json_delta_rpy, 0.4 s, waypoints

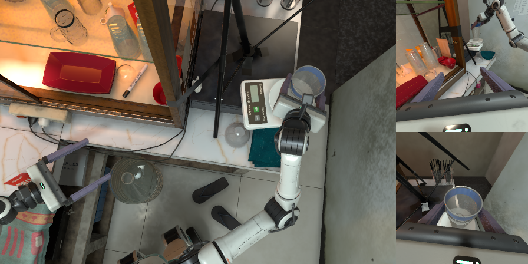R 344 -787 281, 48 -68 -55, -82 -58 0, 92. L 464 -145 252, 9 -93 -36, -100 -9 0, 114. Camera 225 -353 1136, 18 -10 -98, -50 -87 0

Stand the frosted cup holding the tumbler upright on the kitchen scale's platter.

{"right": {"position": {"x": 0.0, "y": -1.1, "z": -4.0}, "rotation": {"roll": 0.7, "pitch": 0.2, "yaw": 0.0}, "grip": 0.98}, "left": {"position": {"x": 0.3, "y": -0.9, "z": -0.5}}}
